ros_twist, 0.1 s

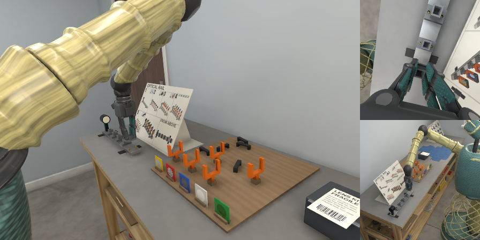R 678 81 946, -1 0 -100, 91 -41 -1, 21. Base. Camera -7 -617 1284, 81 50 -30, 50 -86 -8

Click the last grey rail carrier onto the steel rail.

twist: {linear: {x: 0.000, y: -0.001, z: -0.016}, angular: {x: 0.08, y: 0.04, z: 0.07}}
gripper: {position: 0.000}
cmd_vel: {linear: {x: 0.000, y: 0.000}, angular: {z: 0.00}}
